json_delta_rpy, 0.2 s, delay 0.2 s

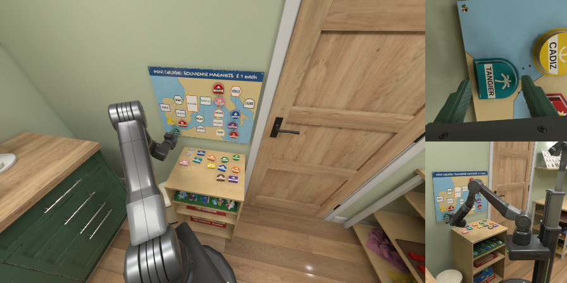R 692 -377 139, 65 -76 -7, 5 -5 100, 62. Base. Head -40 40. Camera -102 -56 743, 59 -49 -64, -64 -77 0

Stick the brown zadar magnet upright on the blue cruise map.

{"arm": {"position": {"x": -32.8, "y": -0.8, "z": -9.7}, "rotation": {"roll": 5.5, "pitch": 4.9, "yaw": 2.0}, "grip": 0.52}}
